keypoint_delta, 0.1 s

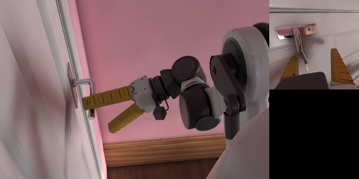R -117 770 516, -90 40 -20, 39 92 9, 111. Camera 1751, -2 78 62, 100 2 0

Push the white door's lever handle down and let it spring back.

R540485503503503500498495499
